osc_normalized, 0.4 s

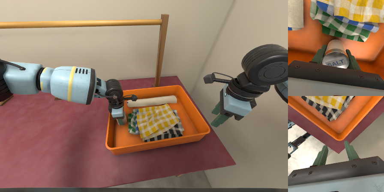R 393 -267 1009, 0 1 -100, 87 -49 -1, 50. L 490 126 848, -1 0 -100, -99 -13 1, 55. Base. Head 0 45. Camera 194 0 1317, 71 0 -70, 0 -100 0

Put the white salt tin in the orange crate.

[0.000, 0.000, 0.000, 0.000, 0.000, 0.000, 0.10, 0.000, 0.001, -0.038, 0.000, 0.000, 0.000, 0.08, 0.000, 0.000, 0.000, 0.000, 0.000]
